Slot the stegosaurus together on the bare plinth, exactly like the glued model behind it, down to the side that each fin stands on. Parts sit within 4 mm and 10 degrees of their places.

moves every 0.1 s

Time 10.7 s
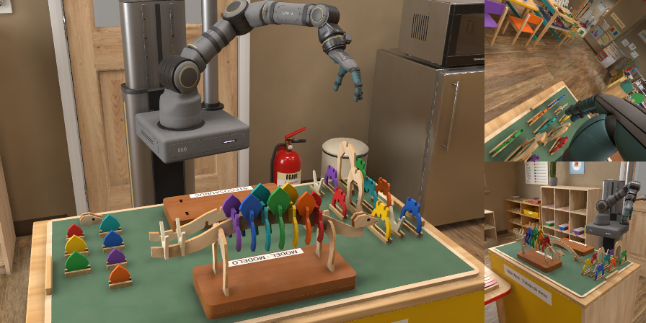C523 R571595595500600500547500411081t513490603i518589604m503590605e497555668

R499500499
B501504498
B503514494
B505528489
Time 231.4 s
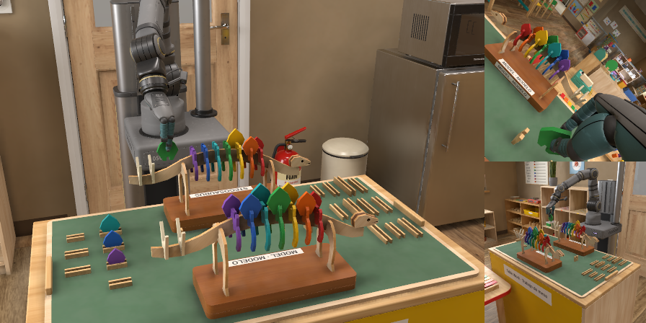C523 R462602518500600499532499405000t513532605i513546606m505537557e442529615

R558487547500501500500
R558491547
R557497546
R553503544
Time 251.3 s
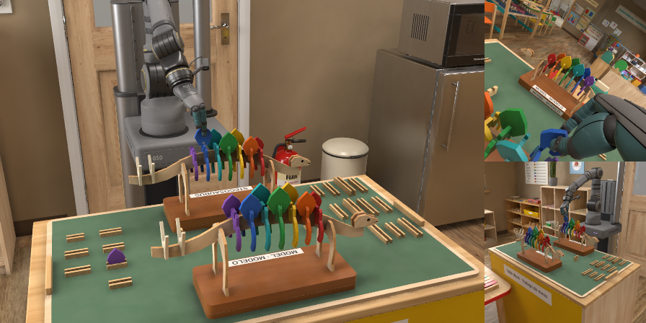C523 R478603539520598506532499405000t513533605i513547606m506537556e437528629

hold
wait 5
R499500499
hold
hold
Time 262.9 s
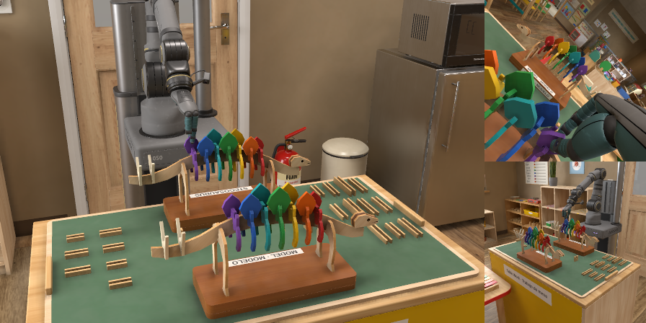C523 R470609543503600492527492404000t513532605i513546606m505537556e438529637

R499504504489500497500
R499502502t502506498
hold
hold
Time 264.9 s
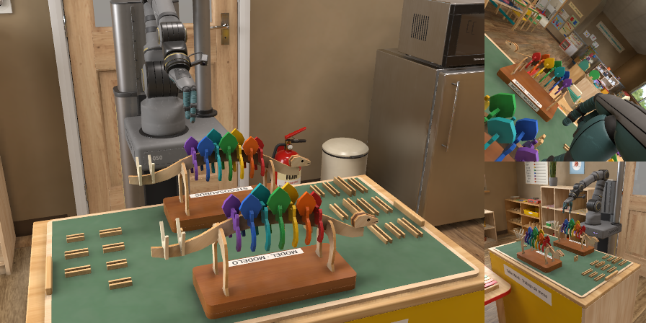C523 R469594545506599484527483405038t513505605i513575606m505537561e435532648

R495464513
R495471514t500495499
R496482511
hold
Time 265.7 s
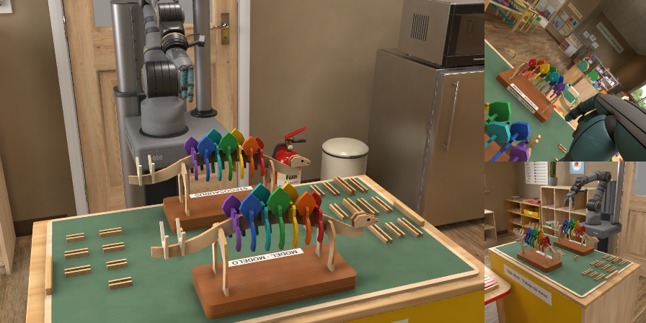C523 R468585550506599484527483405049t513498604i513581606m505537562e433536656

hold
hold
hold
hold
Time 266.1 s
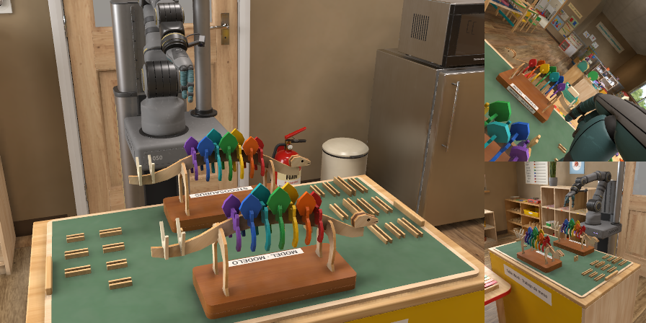C523 R468585550506599484527483405049t513498604i513581606m505537562e433536656

done
